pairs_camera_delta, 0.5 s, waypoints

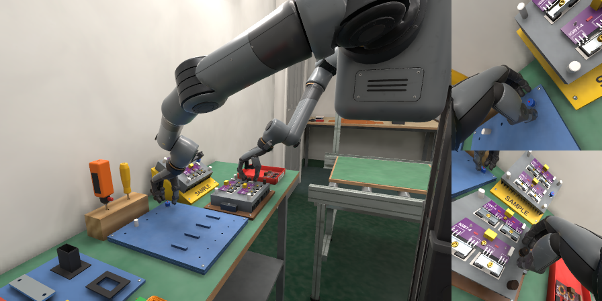R 96 108 1054, 3 97 22, -89 -7 45, 30, tips 17 24 124, 26 70 124, 6 70 125, -13 40 67. L -208 173 932, 3 97 24, 89 8 -44, 39, tips 17 -19 124, 26 -75 125, 6 -74 124, -13 -40 67. Base. Camera 414, -2 -97 -24

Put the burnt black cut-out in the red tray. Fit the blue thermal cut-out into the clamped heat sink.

R: position x=+0 y=+0 z=+0 rotation rx=+0.2 ry=-0.6 rz=+0.3 grip=-1 thumb thumb_x=+0 thumb_y=+0 thumb_z=+0 index index_x=+0 index_y=+0 index_z=+0 middle middle_x=+0 middle_y=+0 middle_z=+0 ring ring_x=+0 ring_y=+0 ring_z=-1 | L: position x=+1 y=+7 z=+2 rotation rx=+0.1 ry=-0.1 rz=+0.1 grip=-8 thumb thumb_x=+1 thumb_y=-5 thumb_z=+0 index index_x=+0 index_y=+5 index_z=-1 middle middle_x=+0 middle_y=+4 middle_z=+0 ring ring_x=+0 ring_y=+0 ring_z=+0 | base forward=+0 left=+0 turn_left=+0.0
